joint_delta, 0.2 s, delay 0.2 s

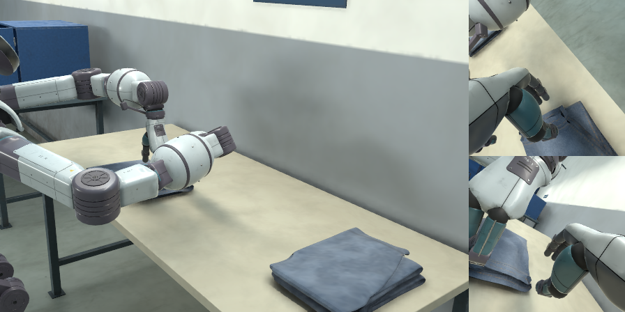R joints 96 71 -53 89 142 -66 -69, 737 -374 139, 13 49 -86, 24 83 51, 61, tips 21 18 153, 30 99 155, 6 99 154. L joints 133 -6 -86 82 96 -82 -2, 593 -330 135, 1 41 -91, 0 91 41, 61, tips 22 -18 153, 30 -98 155, 6 -99 154. Torso joints 280. Base. Camera -180 -1799 733, 58 75 -32, 80 -60 3

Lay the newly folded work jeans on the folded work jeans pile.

R502571485596425643638511t500494500i500505500m500505500 L503560501559512544498511t500505500i500494500m500495500 B500500500
